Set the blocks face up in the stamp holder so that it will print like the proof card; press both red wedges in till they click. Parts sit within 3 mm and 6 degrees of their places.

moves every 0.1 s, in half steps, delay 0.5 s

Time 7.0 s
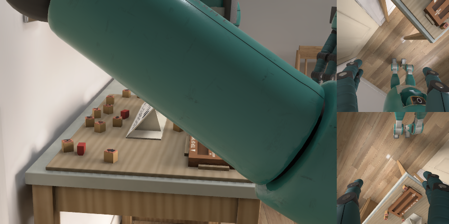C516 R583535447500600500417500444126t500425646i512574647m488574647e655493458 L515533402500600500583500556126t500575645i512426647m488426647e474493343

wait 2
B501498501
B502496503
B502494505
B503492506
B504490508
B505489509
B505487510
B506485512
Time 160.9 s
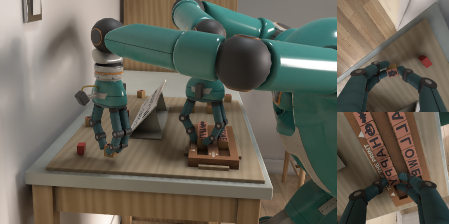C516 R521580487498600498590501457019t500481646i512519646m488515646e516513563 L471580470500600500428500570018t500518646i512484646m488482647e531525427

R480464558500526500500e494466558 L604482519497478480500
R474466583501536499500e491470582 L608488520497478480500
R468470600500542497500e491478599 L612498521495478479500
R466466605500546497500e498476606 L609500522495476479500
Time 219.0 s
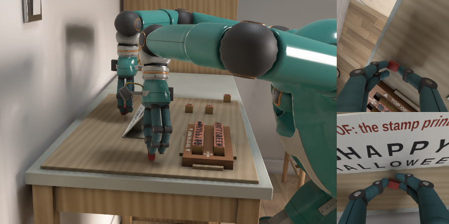C516 R474580553500600500487500401017t500483645i512514646m488519647e513525616 L496582474502596473462525589018t500518645i512482647m488485646e533520426

Lt500504500i500497500m500496500
Lt500505500i500496500m500495500
Lt500507500i500494500m500492501
Lt500505500m500493501
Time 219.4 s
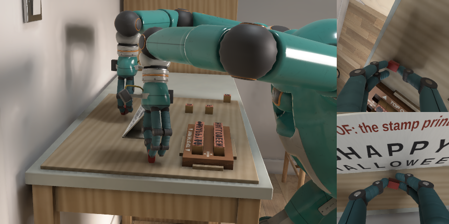C516 R474580553500600500487500401017t500483645i512514646m488519647e513525616 L496583474502596473462525589019t500519646i512481647m488485646e533521426

hold
Lm500497500
L500498500
L500488500
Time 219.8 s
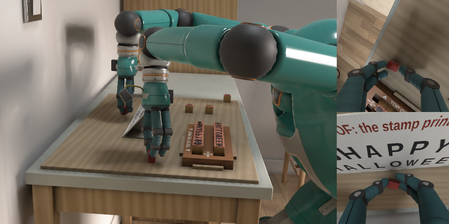C516 R474580553500600500487500401017t500483645i512514646m488519647e513525616 L496583474502596473462525589029t500524646i512477647m488480646e533521426

L500478500t500499500i500501500
L500470500t500496499i500504499m500503500
L500470500503502500500t500498500i500503500m500502500
L499482499507514498500t500497499i500503499
L497496497511528497500t500500501i500501500
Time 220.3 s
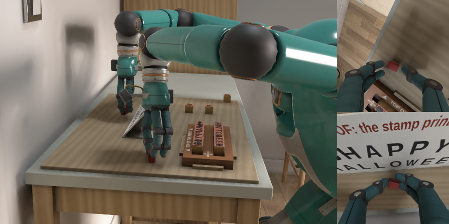C516 R474580553500600500487500401017t500483645i512514646m488519647e513525616 L496583474502596473462525589036t500527646i512474647m488474646e533520426

L496504499513534495500
L494502497514534497500t500501500i500499500
L494502497514534497500
L494504497514534497500
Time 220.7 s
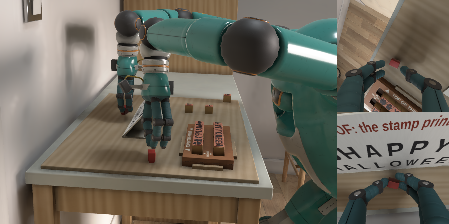C516 R474580553500600500487500401017t500483645i512514646m488519647e513525616 L496577474501597474463525589032t500525645i512476646m488476646e534518426

L494502497514534497500
L496504496513534495500
L494502497514534497500e511502488
L494502497514532497500
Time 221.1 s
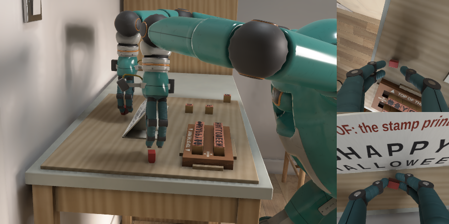C516 R474580553500600500487500401017t500483645i512514646m488519647e513525616 L495577474498599484488515598031t500525646i512477646m488476646e537520421

L496502499508520497500
hold
hold
L500500500500500500500
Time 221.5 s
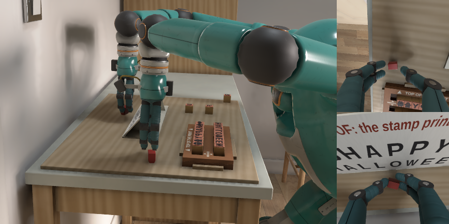C516 R474580553500600500487500401017t500483645i512514646m488519647e513525616 L493578473499600495513506599032t500525645i512476646m488476646e540521417

hold
hold
hold
L503508500
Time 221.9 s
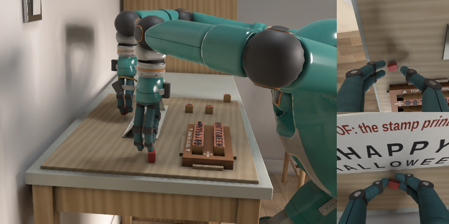C516 R474580553500600500487500401017t500483645i512514646m488519647e513525616 L493578473500600500525500597032t500525645i512476646m488476646e541522416

L504518498
L501522499
L500520500
L500518500
L500514500t500496500i500504500m500504500
hold
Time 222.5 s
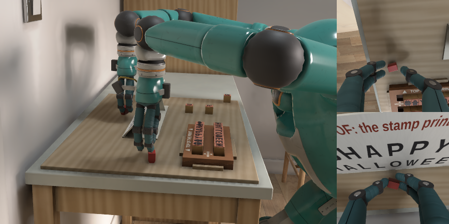C516 R474580553500600500487500401017t500483645i512514646m488519647e513525616 L493579473500600500525500597032t500525645i512476646m488476646e541522416

L501504501t500496500i500504500m500504500
Lt500496500i500504500m500504500
L500500500t500496500i500504500m500504500
Lt500499500i500501500m500501500
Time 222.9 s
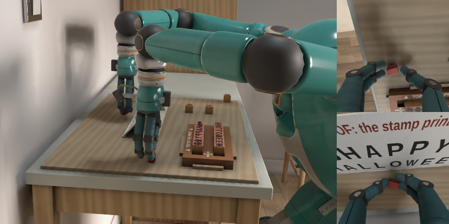C516 R474580553500600500487500401017t500483645i512514646m488519647e513525616 L493583473500600500525500597032t500525645i512476646m488476646e541524416

Lt500498499i500501499m500502499
hold
Lt500497499i500502500m500503499
L500494500
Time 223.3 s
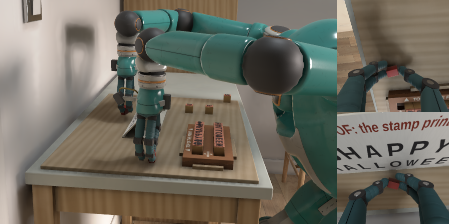C516 R474580553500600500487500401017t500483645i512514646m488519647e513525616 L493584473500600500525500597021t500520645i512481646m488481646e541524416

L500486500
L503470500500496500500
L508460500500488497500
L521460498498466493500
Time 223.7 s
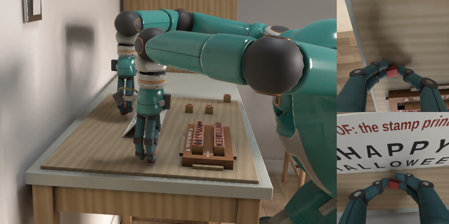C516 R474580553500600500487500401017t500483645i512514646m488519647e513525616 L493584473500600500525500597019t500519645i512483645m488482646e541524416

L532468498497444486500e506480500
L547476498494422483500e508474500
L556482496488408480500
L559488496484404479500
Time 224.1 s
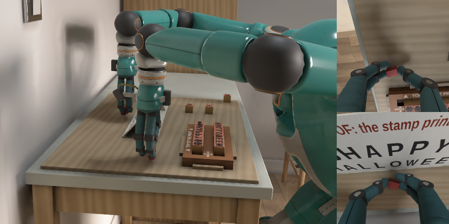C516 R474580553500600500487500401017t500483645i512514646m488519647e513525616 L493581473500600500524500597018t500518645i512484646m488482646e541523416

L559494496481402479500
L554502496478408482500
L547506498478420485500
L532506498484446488500
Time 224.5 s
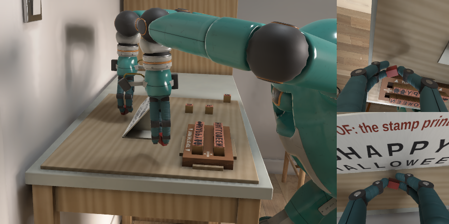C516 R474580553500600500487500401017t500483645i512514646m488519647e513524616 L500574473509600499486502599018t500518645i512484646m488482646e543519416

L518506498490470493500
Le501492501
L501502501499496499500
hold
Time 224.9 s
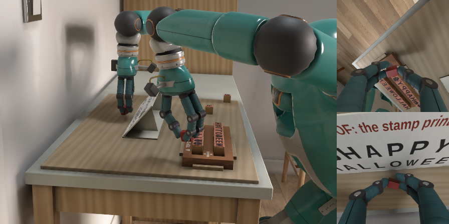C516 R474580553500600500487500401017t500483645i512514646m488519647e513525616 L515572472526597497423522560018t500518645i512484646m488482646e545516414

L500500500
hold
hold
hold
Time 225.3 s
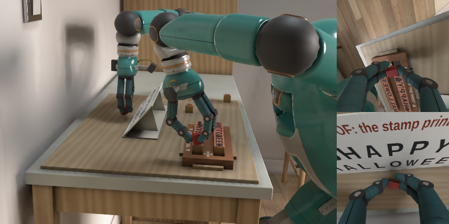C516 R474580553500600500487500401017t500483645i512514646m488519647e513524616 L518573471530595496414529542018t500518645i512484646m488482646e545515414

L499510501503504503500
L497520500506506503500
L499522499
L499520499
L499514501
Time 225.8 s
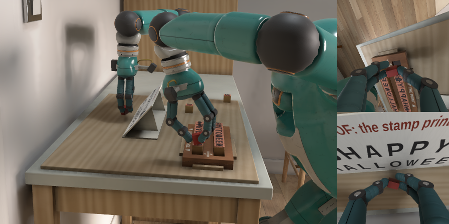C516 R474580553500600500487500401017t500483645i512514646m488519647e513524616 L518573471531595497414529541018t500518645i512484646m488482646e545515414

L497508500
L494502500499500501500
L494500500500500506500
L499500501502500513500
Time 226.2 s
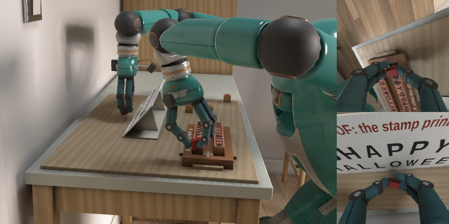C516 R474580553500600500487500401017t500483645i512514646m488519647e513524616 L518577471530596498415527544018t500518645i512484646m488482646e545517413

L503500500503500523500m500504499
L507502498504500531500t500499500
L510504498505500532500m500504499
L508504500503500528500
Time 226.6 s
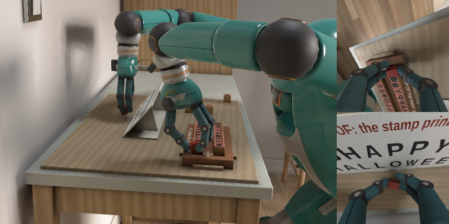C516 R474580553500600500487500401017t500483645i512514646m488519647e513524616 L517578472529596498414527544018t500518645i512484646m488481646e545518414

L506506500503500523500
L504506501
L503504500
Lm500504499
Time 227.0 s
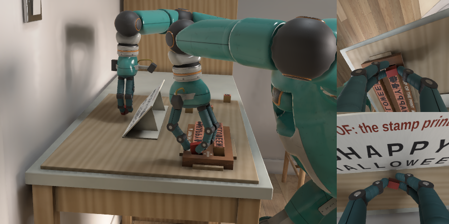C516 R474580553500600500487500401017t500483645i512514646m488519647e513524616 L518579472511599500411510545018t500518645i512484646m488481646e550517410

hold
hold
Lt500498499
hold
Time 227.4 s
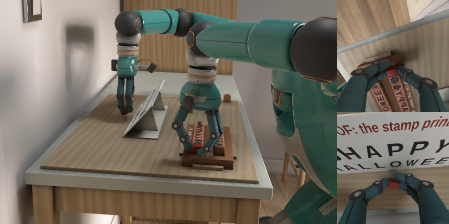C516 R474580553500600500487500401017t500483645i512514646m488519647e513524616 L519580472498600502411497545018t500518645i512484646m488481646e556516406

hold
hold
L500502500t500499500m500502500
Lt500500501m500501500
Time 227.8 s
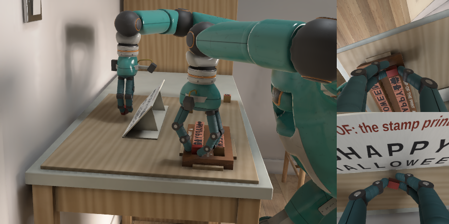C516 R474580553500600500487500401017t500483645i512514646m488519647e513524616 L519580472498600502411498545018t500518645i512484646m488482646e556517406

L500500500t500502500i500498500m500499500
L500498500t500503500i500497500m500497500
L500490500t500503499i500496500m500496500
L500482500499500499500i500496500
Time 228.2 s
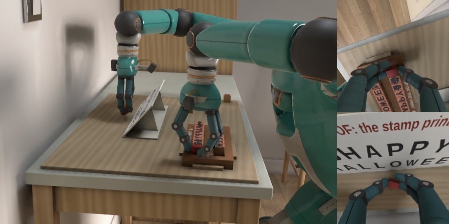C516 R474580553500600500487500401017t500483645i512514646m488519647e513524616 L519580472498600502411498545018t500518645i512484646m488482646e556517406

L504478498496500490500t500502500i500496500m500499500
L510478498490500482500
L518482495488500478500
L525490494487500479500
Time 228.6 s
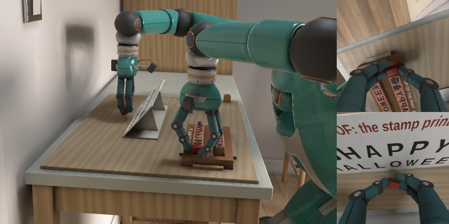C516 R474580553500600500487500401017t500483645i512514646m488519647e513524616 L519580472498600502411498545022t500521645i512482646m488480647e556517406

L522500494491500486500
L514508497
L507512498
L501512499
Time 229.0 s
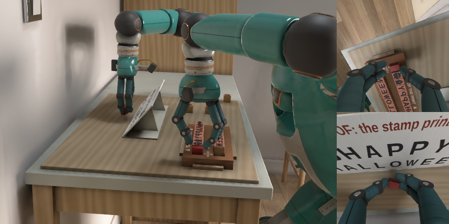C516 R474580553500600500487500401017t500483645i512514646m488519647e513524616 L521575471509599496411510544028t500523645i512478646m488478647e553515409

L500514500e500500500
L500518500t500502501e499500501
L501522499t500504502e497506500
L503524497t500506503e497506500
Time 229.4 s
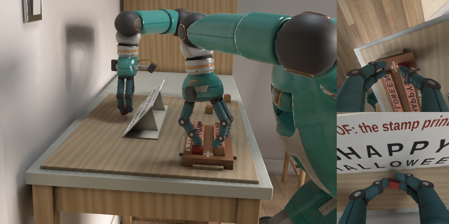C516 R474580553500600500487500401017t500483645i512514646m488519647e513524616 L525576470515599492412517544027t500523645i512478646m488478647e552515409

Lt500508504
L506522497t500509504
Lt500511505
Lt500512505
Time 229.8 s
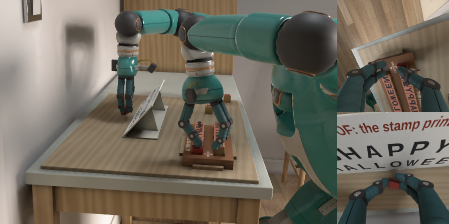C516 R474580553500600500487500401017t500483645i512514646m488519647e513525616 L524577470514599493412516544023t500518643i512478646m488478647e552515409

L507520496t500513505
R499494499 L506506497t500514505
R500484497 L504490496t500516505i500499500m500499500
R505466489501504501500 L497488494500498497500t500515504
R516450477500510503500 L488488492500496500500
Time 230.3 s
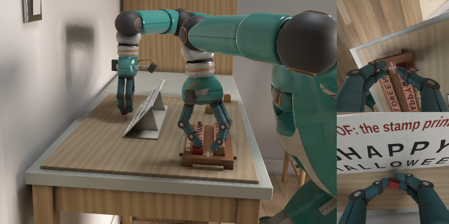C516 R474580553500600500487500401017t500483645i512514646m488519647e513524616 L524577471513599493411515544023t500518643i512478646m488478647e552515409

R536438451500520506500 L473486479500488503500t500496499m500499500
R551434430500530508500 L453480466499478507500t500491498
R562436412500536508500e499450446 L437480453500472511500t500491497
R567446406500540508500 L427484447502468513500
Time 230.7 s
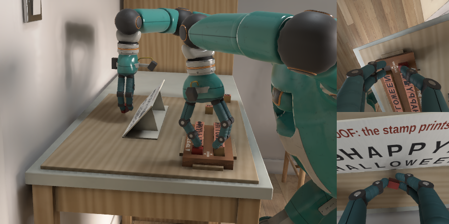C516 R474577552500600500485500401016t500483645i512514646m488519647e513523616 L524575470515599493411516543037t500532648i512477646m488477647e552514409

R569464405499542510500 L422490442502466513500t500498499
R567480406496540510500 L421494444503466511500
R566496408496540510500 L427498449503468511500
R567506406495540511500 L437502456503472511500e499498501
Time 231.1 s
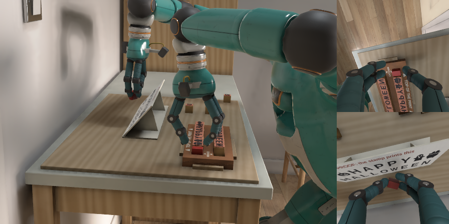C516 R484563538494600500466498406016t500483645i512514646m488519647e513514607 L515571463511599495406512531033t500527646i512477646m488476647e555514408

R569518405493540510500 L458502468503480508500
R569526405493540510500e516488405 L477500484500490506500
R567530404493542510500e523490400 L490502493
R566532405492540512500e530494399
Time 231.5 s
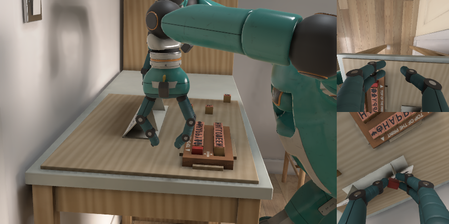C516 R498558518487599502440493420016t500483645i512514646m488519647e513508591 L498570451504600499400504506031t500525645i512477646m488476647e555516407

R567532406490540510500e537500397 L500500500500500500500
R567534406490540510500
R562530412490536510500
R553528424490530510500
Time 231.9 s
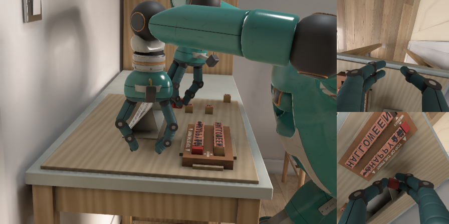C516 R511562500480598502423486438016t500483645i512514646m488519647e515506576 L492570447500600500400500497031t500525645i512477646m488476647e555515407

R536520448493522507500
R521512473496512504500
R508504488
hold
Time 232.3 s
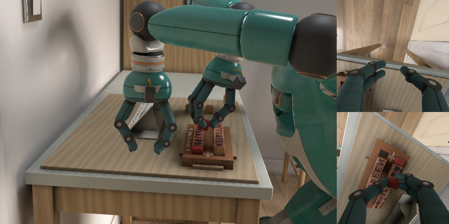C516 R527569477473596503409475467016t500483645i512514646m488519647e526506548 L492570447500600500400500496031t500525645i512477646m488476647e555515407

hold
hold
hold
hold
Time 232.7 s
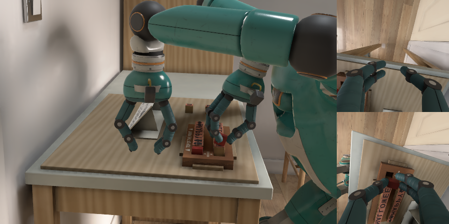C516 R532572470469595503407471478016t500483645i512514646m488519647e532508539 L492570447500600500400500497031t500525645i512477646m488476647e555515407

hold
R499512499500502497500
R496522499503504494500
R496524499
R499518499
R501512499
R504508498
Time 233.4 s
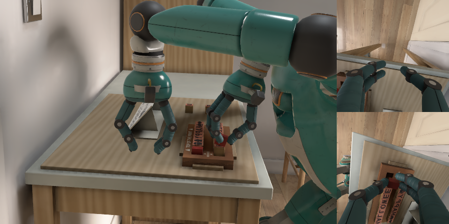C516 R532572470469595503407471478016t500483645i512514646m488519647e531508540 L492570447500600500400500497031t500525645i512477646m488476647e555515407

R506504500
R506500500500500497500
R500498500498500487500
R497500500498500476500e483512515
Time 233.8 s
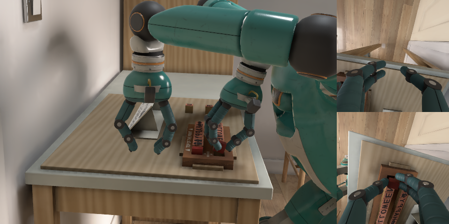C516 R531577469472596505406473479016t500483645i512514646m488519647e531511538 L492570447500600500400500497031t500525645i512477646m488476647e555515407

R494502500496500469500
R492504500496502466500
R492506500495502470500
R494506500497500477500t500501500
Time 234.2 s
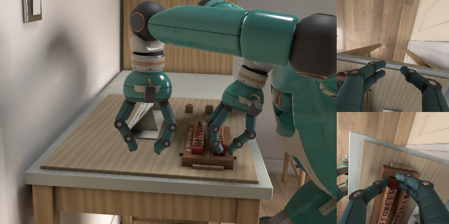C516 R532577469473596505405475479017t500483645i512514646m488519647e530512539 L492570447500600500400500497031t500525645i512477646m488476647e555515407

R497504503
R499504501
Rm500495498
Rt500502499
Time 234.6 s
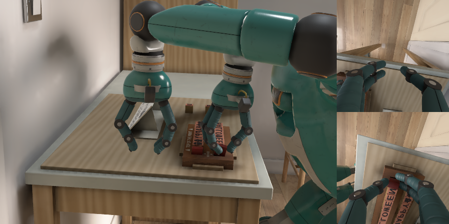C516 R531578469493600503402493480017t500483645i512514646m488519647e526516542 L492570447500600500400500497031t500525645i512477646m488476647e555515407

hold
hold
hold
hold
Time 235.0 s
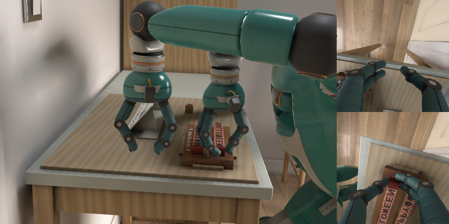C516 R531579470503600501402503480017t500482646i512514646m488519647e524519543 L492570447500600500400500497031t500525645i512477646m488476647e555515407

hold
R500500500t500501500m500498500
Rt500501500m500499500
Rt500498500i500502500m500501500
R500496500t500497500i500503500m500503500
R500490500t500496500i500505500m500504500
R497484500499500501500t500496500
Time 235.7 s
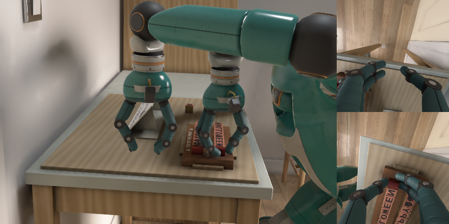C516 R531579470502600501402503480017t500482645i512514646m488519646e524519543 L492570447500600500400500497031t500525645i512477646m488476647e555515407

R496480502497500511500i500505501m500501500
R492480503495500520500i500504501m500499500
R480484503495500526500m500499500
R470492505495500526500i500502500
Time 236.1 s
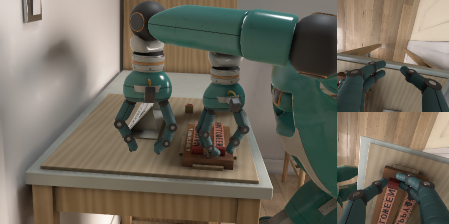C516 R531579470503600501402503480021t500480646i512515646m488521647e524519543 L492570447500600500400500497031t500525645i512477646m488476647e555515407

R475500503496500516500
R487508502e499496504
R497512500e500500500
R500512500e500500500
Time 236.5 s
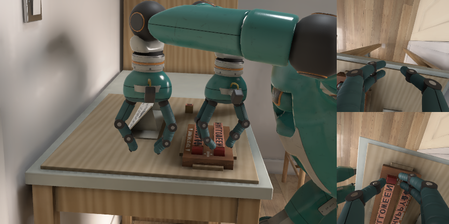C516 R528574470490599498402490480028t500477646i512521647m488522647e525514545 L492570447500600500400500497031t500525645i512477646m488476647e555515407

R500514500e499506499
R499518499
R497524500t500497501
R497526500
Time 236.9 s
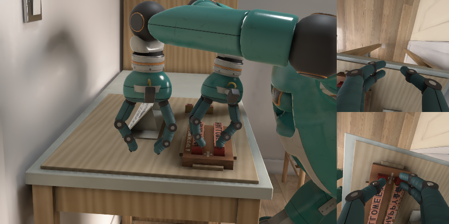C516 R524575470483599497403483480028t500477645i512522647m488522647e524513546 L492570447500600500400500497031t500525645i512477646m488476647e555515407

R496526499t500495503
Rt500494503
hold
Rt500493504
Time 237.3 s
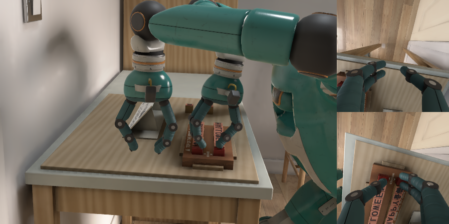C516 R525576470484599496403483480026t500479644i512522647m488522647e524513546 L492570447500600500400500496031t500525645i512477646m488476647e555515407

R496520499t500492504
R496506499 L497496497
R496492499t500490504i500501500m500501500 L499488499t500504500i500495500m500495500
R500486500500498503500t500491503 L500472500t500513500i500486500m500487500
R509480505501492501500i500501500 L500456500t500520500i500479500m500480500
R526464519504476498500t500502499 L500446500t500525500i500475500m500475500
